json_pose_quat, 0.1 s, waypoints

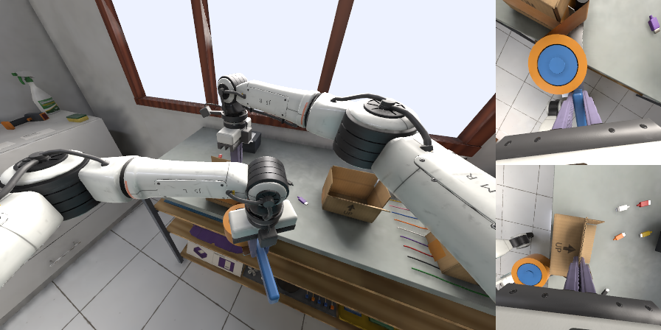R 588 -26 121, 0 0 -100, 87 -49 0, 2. L 356 -63 42, 6 -1 -100, 12 -99 1, 22. Base. Head -7 38. Camera 155 -10 478, 79 -9 -61, -12 -99 0
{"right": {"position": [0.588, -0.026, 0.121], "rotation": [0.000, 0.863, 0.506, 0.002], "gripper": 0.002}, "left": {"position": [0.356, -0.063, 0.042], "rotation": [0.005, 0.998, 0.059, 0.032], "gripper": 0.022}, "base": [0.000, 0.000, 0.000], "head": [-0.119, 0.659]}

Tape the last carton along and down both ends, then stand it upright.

{"right": {"position": [0.586, -0.026, 0.115], "rotation": [0.000, 0.863, 0.505, 0.001]}, "left": {"position": [0.355, -0.053, 0.044], "rotation": [0.002, 0.999, 0.028, 0.037], "gripper": 0.000}, "base": [0.000, 0.000, 0.001], "head": [-0.108, 0.658]}
